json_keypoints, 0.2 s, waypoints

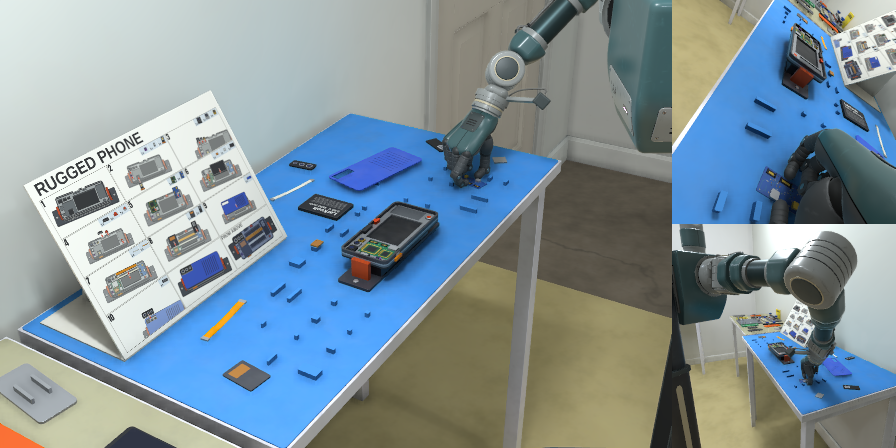R 278 -320 -4, 1 1 -100, 69 72 1, 12, tips 17 27 106, 18 66 107, 6 44 68, -10 40 60, -21 39 55. Base. Camera 423 1212 799, 7 -86 -50, -100 -6 -3
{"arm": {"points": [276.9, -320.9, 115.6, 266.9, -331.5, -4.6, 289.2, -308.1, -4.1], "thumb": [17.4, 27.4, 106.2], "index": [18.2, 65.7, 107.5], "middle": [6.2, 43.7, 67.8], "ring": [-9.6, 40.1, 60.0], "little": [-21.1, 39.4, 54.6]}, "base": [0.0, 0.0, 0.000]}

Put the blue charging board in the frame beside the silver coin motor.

{"arm": {"points": [278.6, -318.2, 142.7, 272.8, -324.2, 22.6, 286.6, -309.7, 22.9], "thumb": [18.0, 35.1, 103.3], "index": [19.2, 56.4, 103.6], "middle": [6.2, 43.7, 65.7], "ring": [-9.6, 40.2, 57.9], "little": [-20.9, 39.9, 52.8]}}
